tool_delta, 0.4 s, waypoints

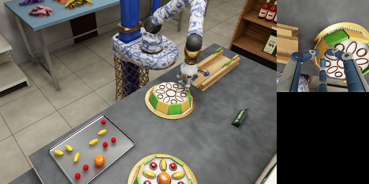R 260 744 841, 3 100 1, -91 3 -40, 25, tips 0 -21 147, 18 10 146, -17 10 147. Base. Camera 1675, 1 69 73, 100 -1 0

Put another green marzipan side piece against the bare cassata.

R486438467504498466505t500498500i503501500m497502500 B500500500
